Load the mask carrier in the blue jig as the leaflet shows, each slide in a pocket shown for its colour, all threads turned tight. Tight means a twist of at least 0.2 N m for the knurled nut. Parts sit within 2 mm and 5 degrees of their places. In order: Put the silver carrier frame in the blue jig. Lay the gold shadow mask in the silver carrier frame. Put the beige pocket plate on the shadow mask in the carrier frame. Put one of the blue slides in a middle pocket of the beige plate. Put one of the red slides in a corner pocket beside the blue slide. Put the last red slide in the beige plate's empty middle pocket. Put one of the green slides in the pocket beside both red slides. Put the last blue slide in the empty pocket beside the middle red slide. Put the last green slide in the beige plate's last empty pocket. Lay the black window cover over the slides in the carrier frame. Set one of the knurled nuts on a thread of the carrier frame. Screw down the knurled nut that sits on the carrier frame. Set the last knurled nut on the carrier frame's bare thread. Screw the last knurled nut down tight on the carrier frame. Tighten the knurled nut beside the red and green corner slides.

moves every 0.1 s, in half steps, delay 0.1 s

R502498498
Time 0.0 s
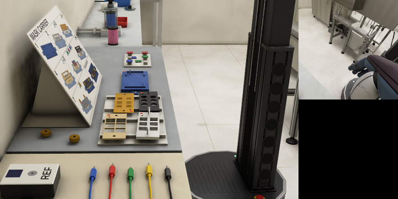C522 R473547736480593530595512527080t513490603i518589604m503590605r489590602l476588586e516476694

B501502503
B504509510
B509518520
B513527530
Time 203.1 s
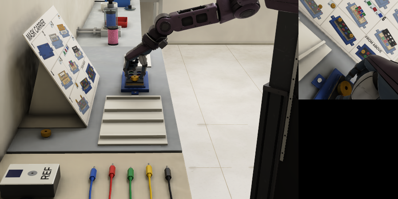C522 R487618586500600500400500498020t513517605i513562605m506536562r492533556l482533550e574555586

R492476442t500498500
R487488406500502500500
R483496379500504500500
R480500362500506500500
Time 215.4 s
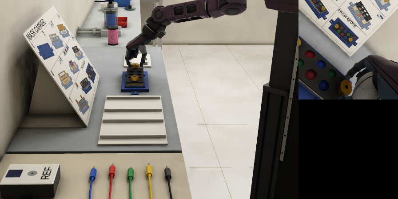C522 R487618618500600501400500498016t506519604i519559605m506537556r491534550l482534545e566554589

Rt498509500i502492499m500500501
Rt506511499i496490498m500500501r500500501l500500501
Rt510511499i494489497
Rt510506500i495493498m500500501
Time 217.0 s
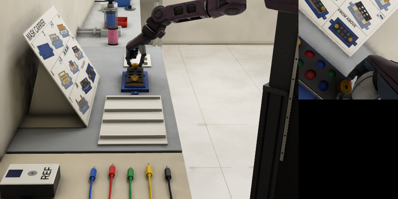C522 R487618618500600500400500498014t513521605i513558606m506537559r492535553l482534547e566554589

Rt489500500i509499500
Rt485505500i514495500
Rt486508500i513493500
Rt494509499i506492499
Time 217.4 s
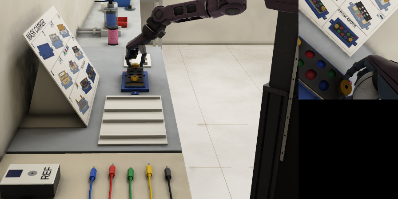C522 R487618618500600501400500498015t504520605i521559606m506537559r492535553l482534547e566554589

Rt503510499i498491498
Rt509511499i494489497
Rt510507500i494492498
Rt509506500
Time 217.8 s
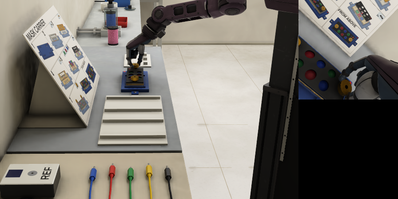C522 R487618618500600501400500498002t499529604i526550605m506537559r492535553l482534547e565554589

Rt509506499i495493498
Rt509506498i494493497
Rt510507498i494493497
Rt511507498i494493497
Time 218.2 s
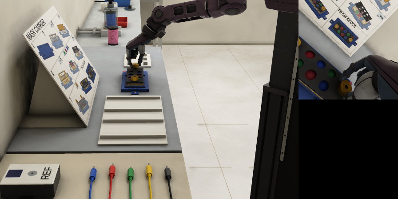C522 R487618617500600500400500498006t502526605i523552606m506537559r492535553l482534547e565554589

Rt511509497i494492497
Rt510510497i494491497
Rt509511497
Rt504500500i497500500
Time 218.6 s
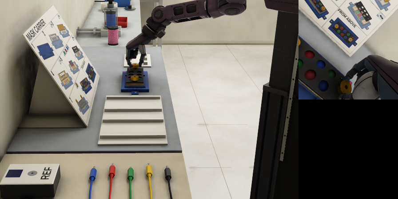C522 R487618618500600500400500498011t510523605i515556606m506537559r492535553l482534547e565554589

Rt502497500i499503500
Rt501495500i499504500
R501500496t498497499i501503499
Rt492499500i507501500
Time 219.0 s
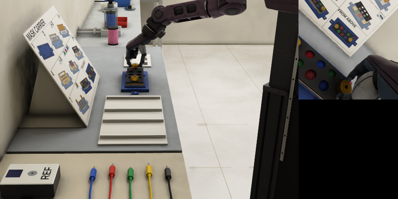C522 R487618618500600501400500498015t513520605i512559606m506537559r492535553l482534547e566554589

Rt486504500i513497500
Rt485507500i514493500
Rt491508500i509492500
Rt499509499i501491499
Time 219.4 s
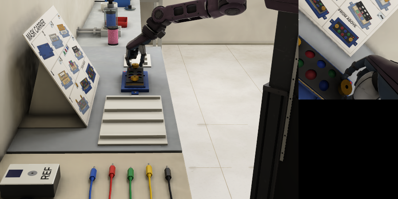C522 R487618617500600501400500498013t500522605i524557606m506537559r492535553l482534547e566554589

Rt507511499i495490498
Rt509511499i494489497
Rt509506500i495493498
Rt509506500
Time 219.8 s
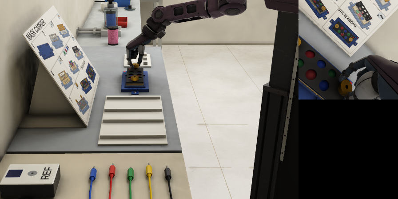C522 R487618617500600501400500498002t499529604i525550605m506537559r492535553l482534547e566554589

Rt510506499i495494498
Rt510506498i494494497
Rt511507498i493494497
Rt511508497i493493497
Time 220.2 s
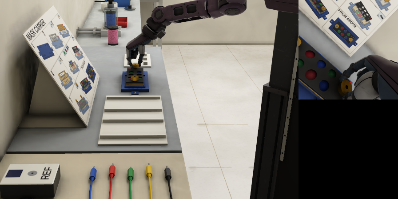C522 R487618617500600500400500498006t502526605i523552606m506537559r492535553l482534547e565554589

Rt511509497i494492497
Ri496491497
Rt508511497
Rt503499500i498501500
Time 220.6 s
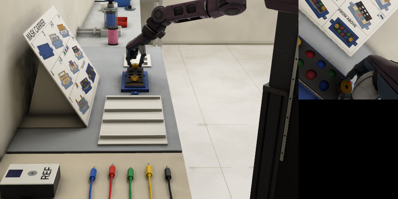C522 R487618618500600501400500498011t511523605i514556606m506537559r492535553l482534547e565554589

Rt501496500i498504500
Rt500495500i499504500
Rt494497500i504502500
Rt488501500i511499500
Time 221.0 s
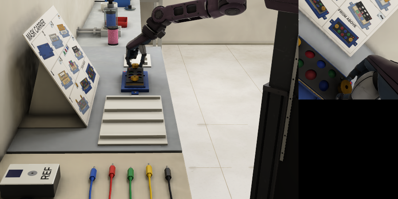C522 R487618617500600501400500498016t513520605i512559606m506537559r492535553l482534547e566554589

Rt485506500i515494500
Rt488508499i511492499
Rt496509499i504492499
Rt504510499i497491498
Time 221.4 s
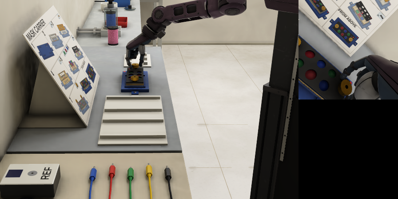C522 R487618618500600501400500498011t498523605i526555606m506537559r492535553l482534547e565554589

Rt509511499i494490498
Rt509507500
Rt509506500i495493498
Rt509506499
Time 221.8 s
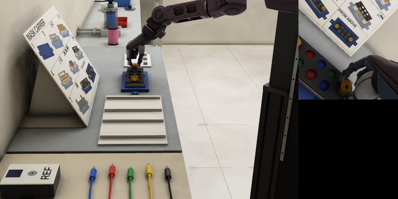C522 R487618617500600501400500498003t500528604i525550605m506537559r492535553l482534547e566554589

Rt510506498i494494497
Rt510507498i493494497
Rt511508498i493493497
Rt511509497i494492497
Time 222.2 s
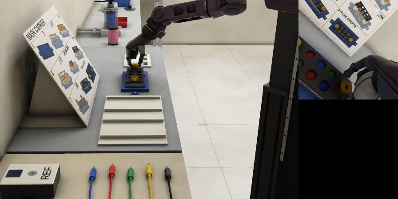C522 R487618617500600500400500498006t503526604i522552605m506537559r492535553l482534547e565554589

Ri495491497
Rt508511496
Rt504500500i498500500
Rt502497500i499503500
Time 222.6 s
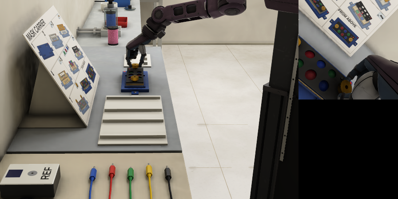C522 R487618618500600500400500498011t512523604i513556605m506537559r492535553l482534547e565554589

Rt501496500i500504500
Rt497497500i502503500
Rt490499500i508500500
Rt485504500i513496500
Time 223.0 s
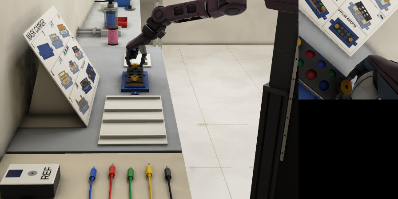C522 R487618617500600501400500498016t513520604i513560605m506537559r492535553l482534547e566554589

Rt486507500i514493500
Rt493508499i508492499
Rt501510499i499491498
Rt507511499i494489498
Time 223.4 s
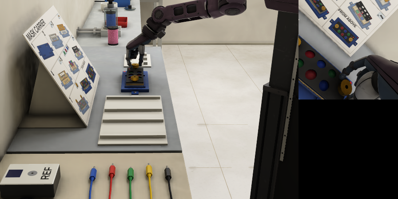C522 R487618617500600501400500498009t497524605i528554606m506537559r492535553l482534547e566554589

Rt508510499i493490498
Rt509506500i495493498
Rt509506499
Rt510506499i495494497
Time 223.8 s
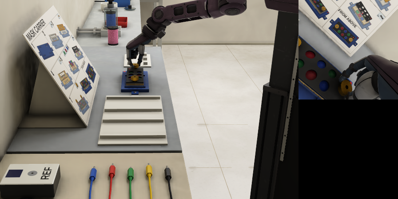C522 R487618617500600501400500498003t499528604i524550606m506537559r492535553l482534547e566554589

Rt510506498i494494497
Rt511507498i493494497
Rt511508497i493493497
Rt510509497i494491497
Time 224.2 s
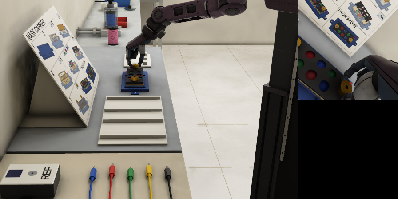C522 R487618617500600500400500498008t505525605i520554605m506537559r492535553l482534547e565554589

Rt509511497
hold
Rt502498500i499502500
Rt501495500i500505500
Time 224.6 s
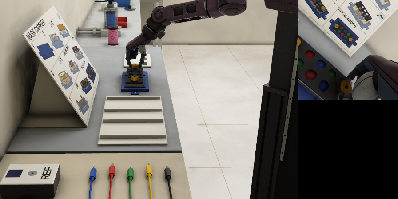C522 R487618618500600501400500498011t513523605i512556605m506537559r492535553l482534547e565554589

Rt499495500
Rt493498500i506502500
Rt487502500i512497500
Rt484507500i514493500
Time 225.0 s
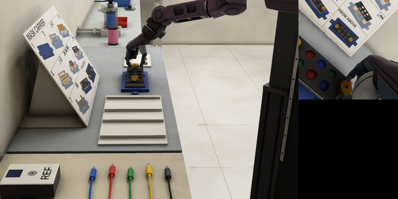C522 R487618617500600501400500498018t512519605i514561605m506537559r492535553l482534547e566554589

Rt489508500i510492500
Rt498509499i503492499
Rt506511499i496490498
Rt509511499i493489497
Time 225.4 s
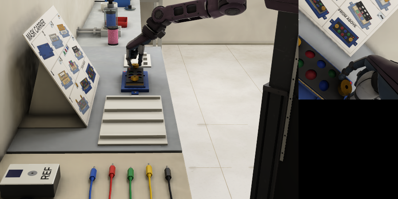C522 R487618617500600501400500498009t497524605i527554606m506537559r492535553l482534547e565554589

Rt509506500i494493498
Rt509506499
Rt509506499i495494498
Rt510507498i495494497
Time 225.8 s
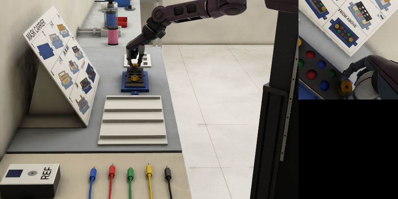C522 R487618617500600501400500498004t500527605i524551605m506537559r492535553l482534547e566554589

Rt511507498i494494497
Rt511508497i494493497
Rt510509497i494492497
Rt509510497i495491497
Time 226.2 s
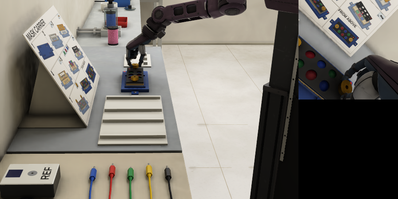C522 R487618617500600500400500498009t506524605i519555606m506537559r492535553l482534547e565554589

Rt507511497
Rt503499500i498501500
Rt501496499i499504500
Rt499495500i499504500
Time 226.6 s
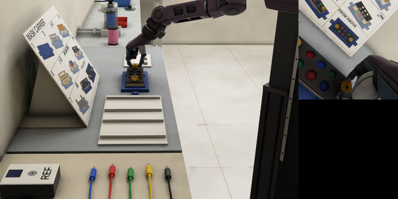C522 R487618617500600500400500498011t514523605i513557605m506537559r492535553l482534547e565554589

Rt495497500i503503500
Rt489500500i510499500
Rt485505500i514495500
Rt487508500i513493500
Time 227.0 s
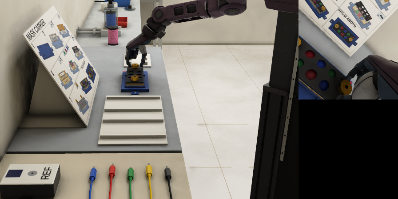C522 R487618618500600501400500498017t509519605i516560606m506537559r492535553l482534547e566554589

Rt494509500i506492500
Rt502510499i498490498
Rt508511499i493489497
Rt510507500
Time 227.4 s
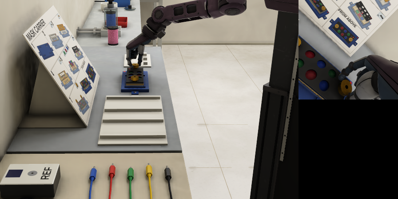C522 R487618617500600501400500498004t498528605i527551605m506537559r492535553l482534547e566554589

Rt509506500
Rt509506499i495493498
Rt510506498i495493497
Rt511506498i494493497
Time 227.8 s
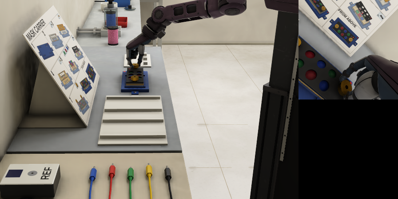C522 R487618617500600500400500498004t501528605i524551605m506537559r492535553l482534547e565554589

Rt511507498i493493497
Rt511508497
Rt511509497i495491497
Rt509511497i497490497
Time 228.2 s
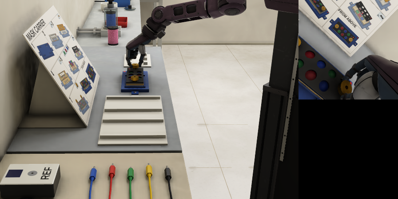C522 R487618617500600500400500498010t506524605i517555606m506537559r492535553l482534547e565554589

Rt504500500i497500500
Rt502498500i498503500
Rt501496500i499504500
R500500498t498496499i501503499
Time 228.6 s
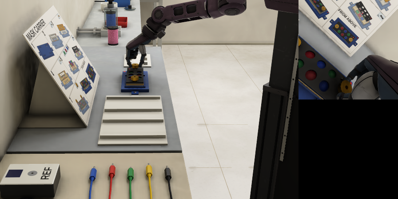C522 R487618617500600500400500498013t513522605i513558606m506537559r492535553l482534547e565554589

R500500498t492498500i507501500
Rt486503500i512497500
Rt485507500i514493500
Rt491509500i509492500
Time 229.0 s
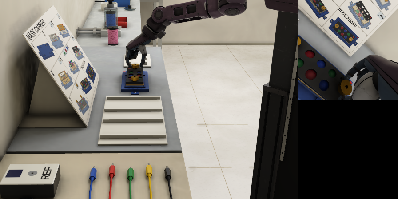C522 R487618618500600501400500498018t509519604i516560605m506537559r492535553l482534547e565554589

Rt499510500i501491499
Rt507511499i495490498
Rt509511499i494489497
Rt509506499i495493498
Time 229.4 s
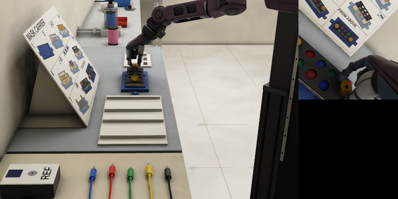C522 R487618618500600501400500498002t499529605i526550605m506537559r492535553l482534547e565554589

Rt509505499
Rt510505499i494494497
Rt510506498i494494497
Rt511507498i493493497
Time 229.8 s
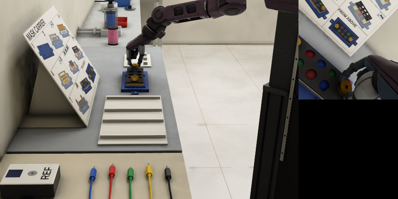C522 R487618618500600500400500498004t501527604i524551606m506537559r492535553l482534547e565554589

Rt511508497i494492497
Rt511509497i494491497
Rt510510497
Ri498490497
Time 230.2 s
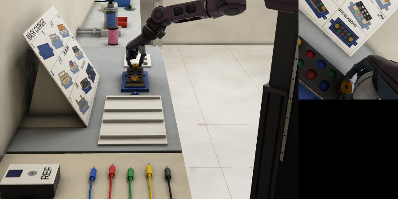C522 R487618618500600500400500498010t508524604i516555606m506537559r492535553l482534547e565554589

Rt503499500i498501500
Rt502496500i499504500
Rt500495500i499504500
Rt495497500i505502500
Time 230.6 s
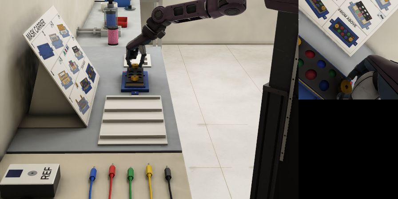C522 R487618618500600500400500498013t513522604i512558606m506537559r492535553l482534547e565554589

Rt488501500i511498500
Rt485506500i514494500
Rt488508499i511492499
Rt496509499i504492499
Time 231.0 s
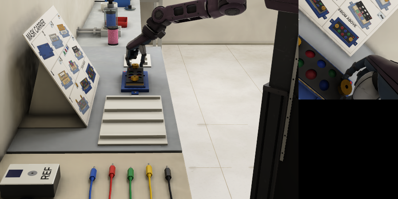C522 R487618618500600501400500498015t503520605i522558606m506537559r492535553l482534547e565554589

Rt504510499i497491498
Rt508511500i494490498
Rt509507500
Rt509506500i495493498
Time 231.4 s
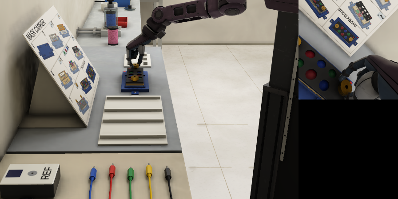C522 R487618618500600501400500498002t499529604i525550605m506537559r492535553l482534547e565554589

Rt509505499i495494497
Rt510506498i494494497
Rt511506498i494494497
Rt511507497i494493497
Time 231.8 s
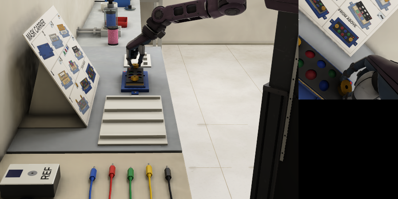C522 R487618618500600500400500498006t502527604i522552605m506537559r492535553l482534547e565554589

Rt511508497i494492497
Rt510510497i495491497
hold
Rt503500500i497501500
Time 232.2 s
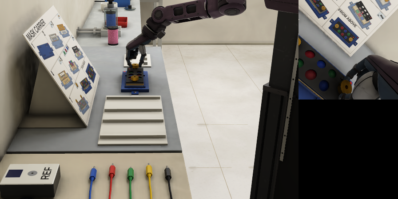C522 R487618618500600500400500498011t510523604i515556605m506537559r492535553l482534547e565554589

Rt502497500i499503500
Rt501495500i499504500
Rt497496500i502503500
Rt490499500i508500500
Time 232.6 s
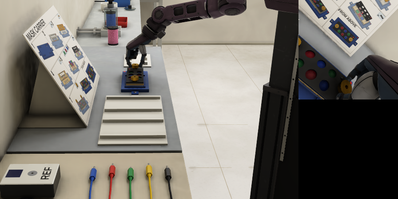C522 R487618618500600501400500498015t513521604i512559605m506537559r492535553l482534547e565554589

Rt485504500i513496500
Rt486508500i514493500
Rt493509500i508492500
Rt502510500i500491499
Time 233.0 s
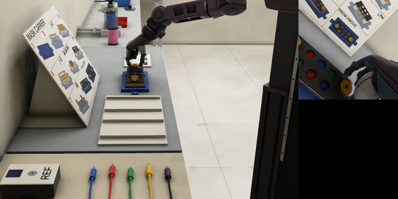C522 R487618618500600501400500498013t499522605i525557606m506537559r492535553l482534547e565554589

Rt508511499i494489498
Rt508510499i493490497
Rt509506499i495493497
Rt509505499i495494497
